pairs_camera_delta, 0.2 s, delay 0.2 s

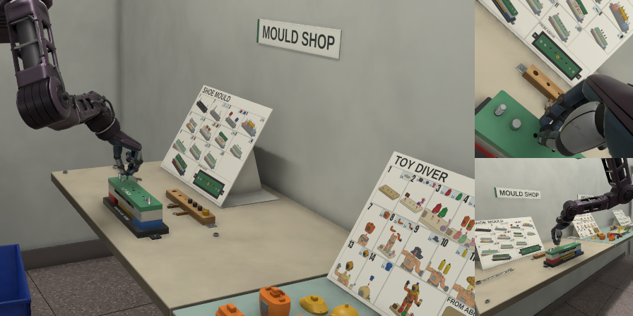R -285 32 1656, -4 96 28, 87 -10 47, 4, tips 12 30 105, 20 46 106, 5 47 106, -8 35 50, -18 34 45. Base. Camera 594, 4 -96 -27

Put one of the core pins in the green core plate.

position x=-1 y=+2 z=+1 rotation rx=-0.3 ry=-0.1 rz=+0.3 grip=-4 thumb thumb_x=+1 thumb_y=+8 thumb_z=-2 index index_x=-1 index_y=-5 index_z=-1 middle middle_x=+0 middle_y=-3 middle_z=-2 ring ring_x=+0 ring_y=+0 ring_z=+0 little little_x=+0 little_y=+0 little_z=+1 | base forward=+0 left=+0 turn_left=+0.0
